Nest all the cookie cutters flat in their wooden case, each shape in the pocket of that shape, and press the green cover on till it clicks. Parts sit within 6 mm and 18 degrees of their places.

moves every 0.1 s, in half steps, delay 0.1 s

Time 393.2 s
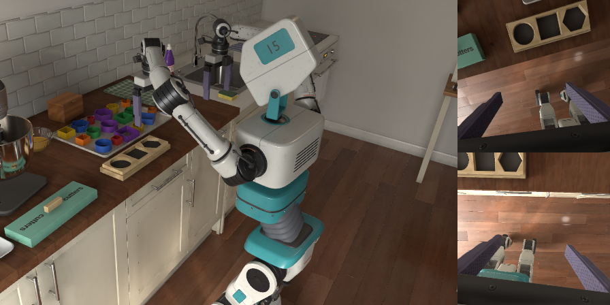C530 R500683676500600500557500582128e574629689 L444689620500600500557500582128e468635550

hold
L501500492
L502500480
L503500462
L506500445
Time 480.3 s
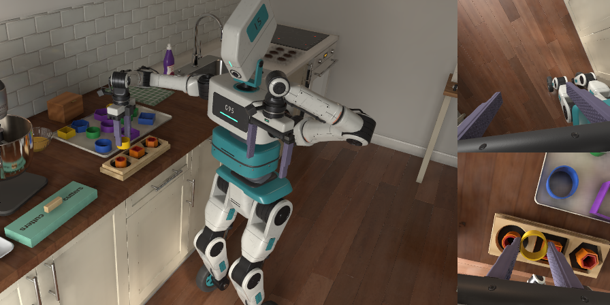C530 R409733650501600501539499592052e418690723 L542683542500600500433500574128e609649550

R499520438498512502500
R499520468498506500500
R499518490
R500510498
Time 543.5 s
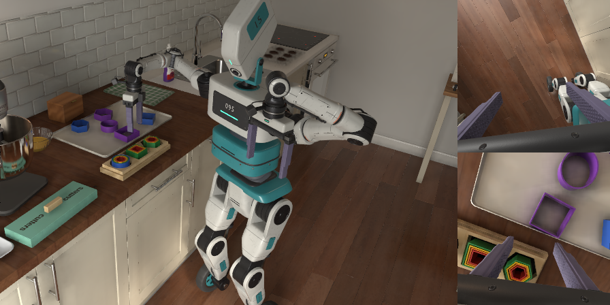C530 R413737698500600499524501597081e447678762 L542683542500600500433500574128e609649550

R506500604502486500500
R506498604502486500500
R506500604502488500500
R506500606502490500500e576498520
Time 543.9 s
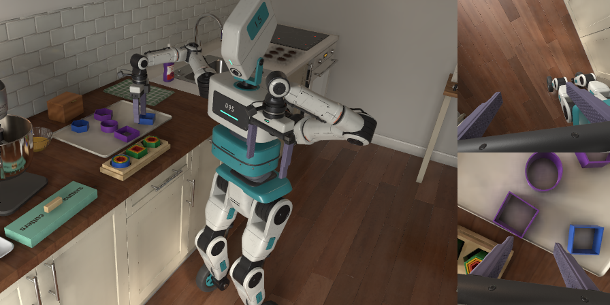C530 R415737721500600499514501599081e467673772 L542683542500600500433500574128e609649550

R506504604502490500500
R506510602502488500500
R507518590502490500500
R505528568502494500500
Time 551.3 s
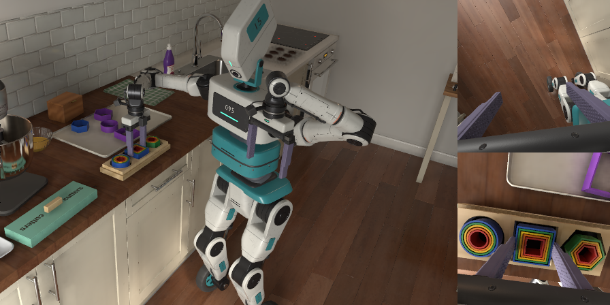C530 R421748661500600500547500588071e424694735 L542683542500600500433500574128e609650550

hold
hold
R500494500
R500480500
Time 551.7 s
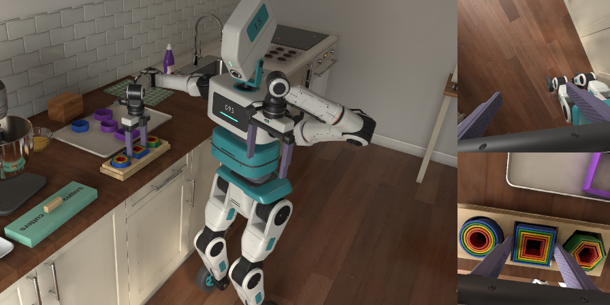C530 R421748661500600500547500588081e424694735 L542683542500600500433500574128e609650550

R492466505
R475458518
R455458534
R432470550
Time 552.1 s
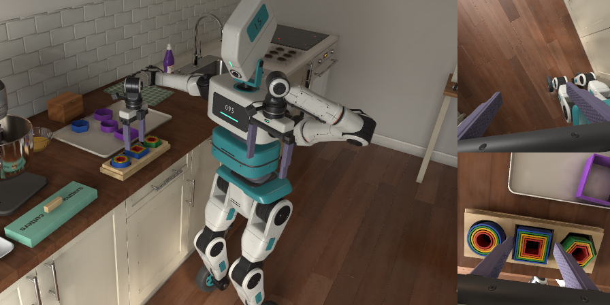C530 R417740664500600500547500589081e424692736 L542683542500600500433500574128e609650550

R419484561
R413494567
R411500567
R411500565
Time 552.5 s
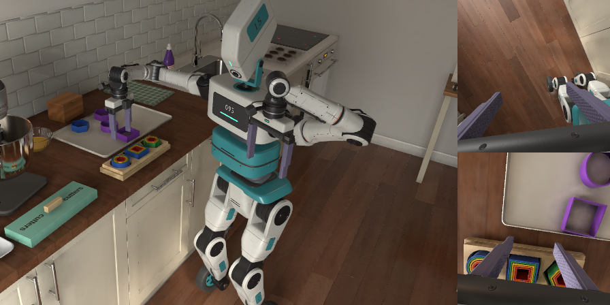C530 R400737677501600500547500589081e428689743 L542683542500600500433500574128e609650550

R411500565
R413500565
R413500565
R411500565
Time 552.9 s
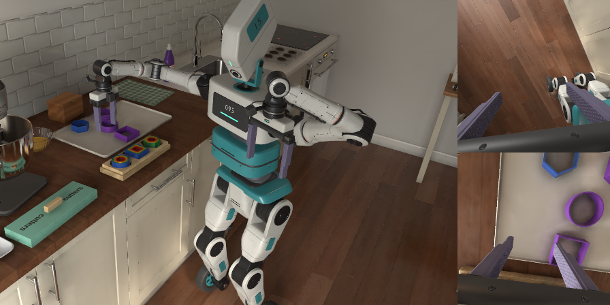C530 R381737692501600499547500589081e430688746 L542683542500600500433500574128e609650550

R409502565e484500479
R409502565
R411502563502502504500
R413508563
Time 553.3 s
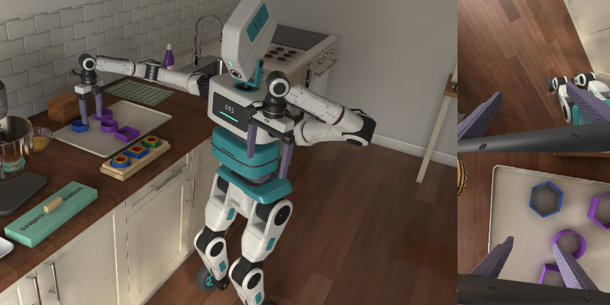C530 R361737706501600499547500588081e426688741 L542683542500600500433500574128e609650550

R420516556
R439528543
R458532527
R479526512
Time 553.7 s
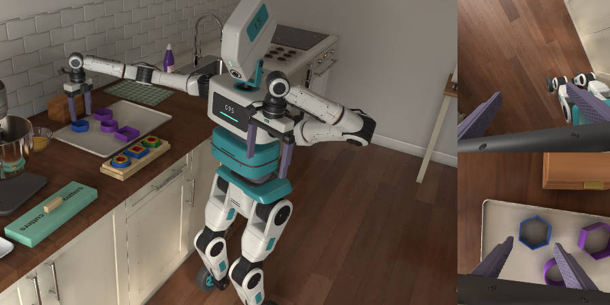C530 R347742717501600499547500588081e420688728 L542683542500600500433500574128e609650550

R492516503
R496508500
hold
hold
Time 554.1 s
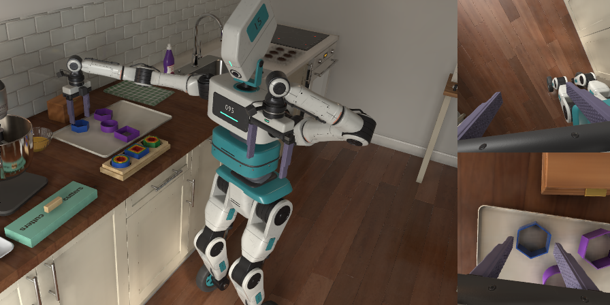C530 R345745719500600500547500588081e419689726 L542683542500600500433500574128e609650550

hold
R500508500
R500518500
R500526498
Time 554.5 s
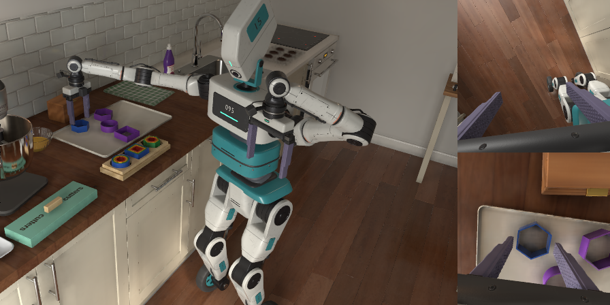C530 R345746718500600500547500588081e419689726 L542683542500600500433500574128e609649550

R500530498
R500526500
R498516500
R500506500
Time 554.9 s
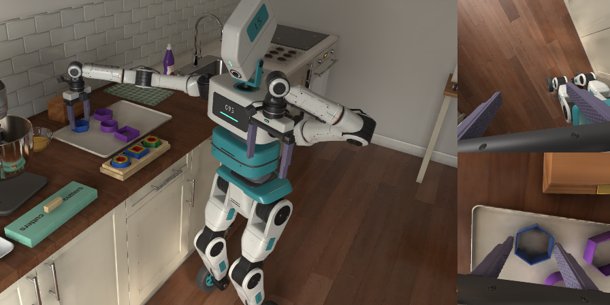C530 R345752718500600500547500588081e419691726 L542683542500600500433500574128e609649550

hold
hold
hold
R500500500500500500484
hold
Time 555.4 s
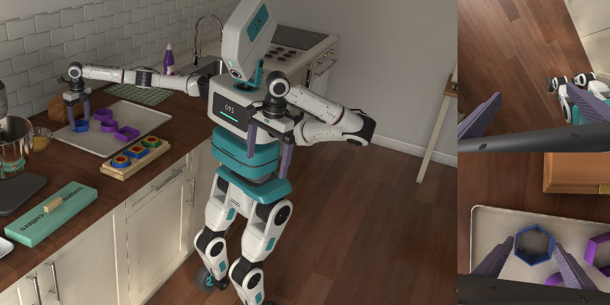C530 R345752718500600500547500588081e419692727 L542683542500600500433500574128e609649550

hold
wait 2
R500500502500500500491
R500494502
R500480500
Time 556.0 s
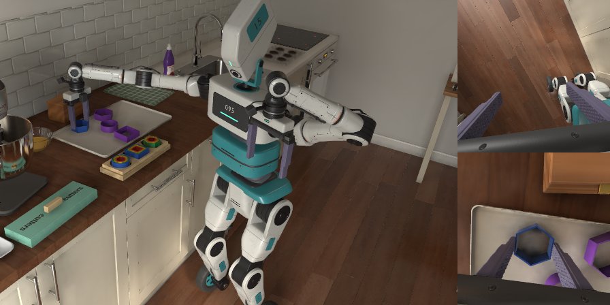C530 R345752718500600500547500588071e419692727 L542683542500600500433500574128e609649550

R502460498
R504442498500498500500
R519434492500494500500
R547436480500490498500e524484552
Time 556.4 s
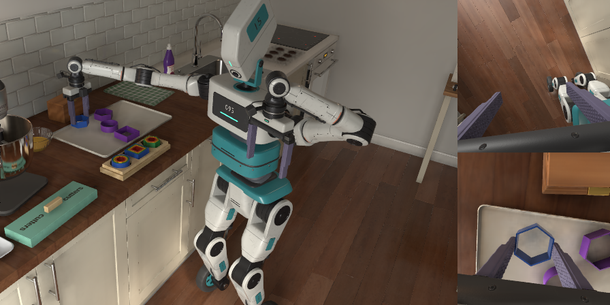C530 R345744718500600500547500588071e419689727 L542683542500600500433500574128e609649550

R572450472500488498500e536490571
R588472467498486498500
R595488464498484498500
R599498462498482496500
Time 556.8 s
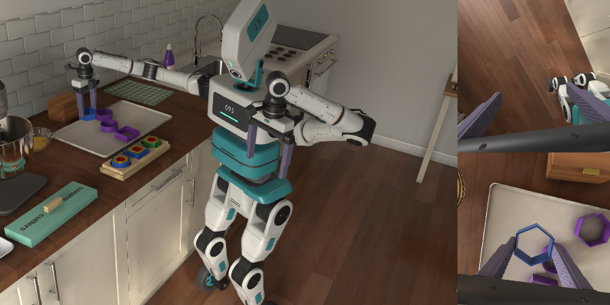C530 R359733713498600501539500592071e426687741 L542683542500600500433500574128e609650550

R601500460498482496500
R601502460500482496500
R599502462500482496500
R599502462498482496500
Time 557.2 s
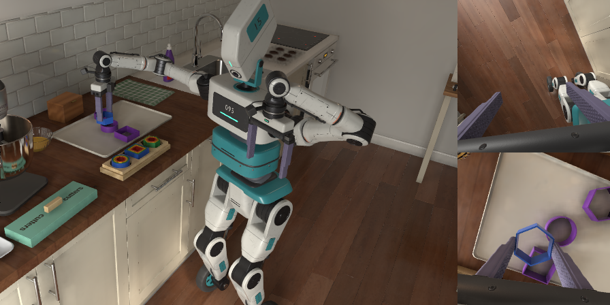C530 R380733705498600501526500597071e436683753 L542683542500600500433500574128e609649550

R599500460498482496500
R599500460500482496500
R597502460500484498500
R597502462498484498500
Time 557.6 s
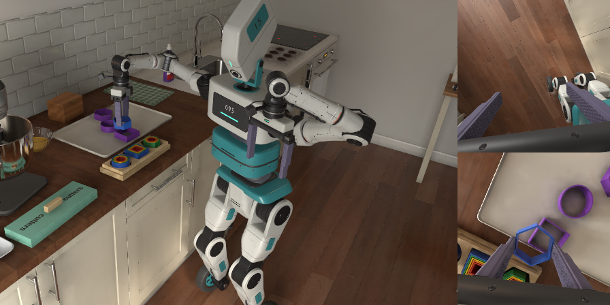C530 R401733696499600501513499599071e441680758 L542683542500600500433500574128e609649550

R599502462498484496500
R599502460498484496500
R587508463500488498500
R568518473500492498500
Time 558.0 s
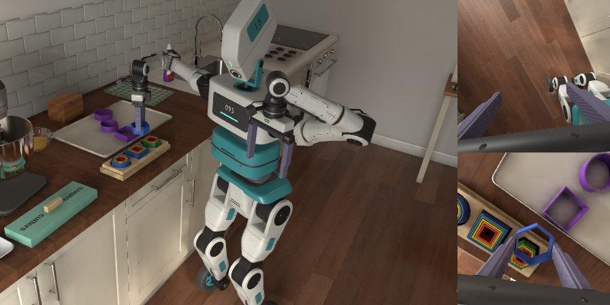C530 R423733688499600500501500600071e443679759 L542683542500600500433500574128e609649550

R547522482498494496500
R523520490
R508514495
R502506498500500500500
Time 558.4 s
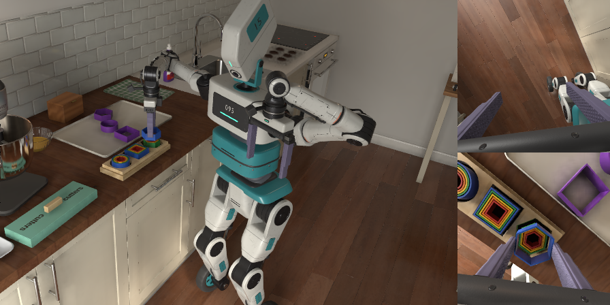C530 R433737684500600500496500600071e442680758 L542683542500600500433500574128e609650550

R500502500
hold
hold
R500502500
R500506500
